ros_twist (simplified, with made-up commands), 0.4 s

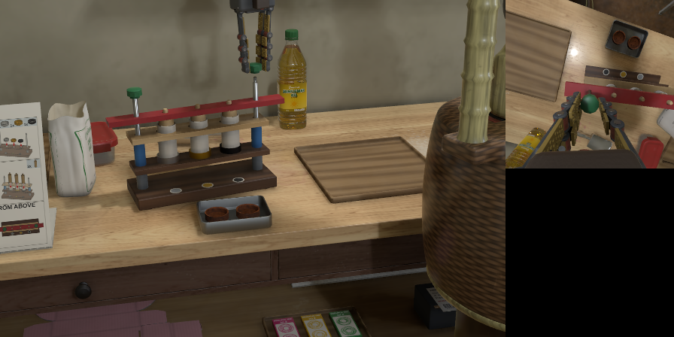R 627 245 291, -1 0 -100, -5 100 0, 32. Camera -885 1020 742, 82 -42 -39, -46 -89 -3

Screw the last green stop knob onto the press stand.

twist: {linear: {x: 0.002, y: -0.002, z: -0.038}, angular: {x: 0.00, y: 0.00, z: 0.00}}
gripper: {position: 0.022}
